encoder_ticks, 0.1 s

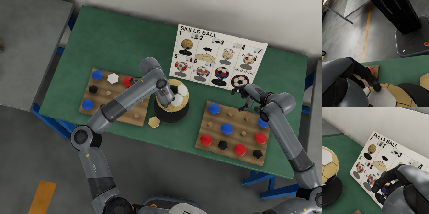R joints 48 71 -32 104 95 -62 24, 615 -199 1051, -16 39 -91, 93 37 0, 40, tips 17 7 124, 27 85 125, 6 44 75, -13 40 67. L joints 75 52 -53 87 112 -93 -97, 595 116 1028, 33 -6 -94, 78 58 24, 20, tips 16 -22 123, 26 -72 125, 6 -45 66, -13 -42 58. Torso joints 628. Base. Camera 103 66 2334, 32 4 -95, 13 -99 0
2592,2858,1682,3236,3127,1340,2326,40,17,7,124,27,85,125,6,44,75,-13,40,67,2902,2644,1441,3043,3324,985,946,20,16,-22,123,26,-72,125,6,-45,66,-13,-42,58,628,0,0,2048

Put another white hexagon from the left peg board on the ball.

2593,2857,1682,3235,3127,1340,2326,40,17,7,123,27,85,125,6,44,75,-13,40,67,2901,2640,1439,3038,3321,986,943,5,17,-27,122,26,-66,124,6,-45,66,-14,-42,58,628,0,0,2048
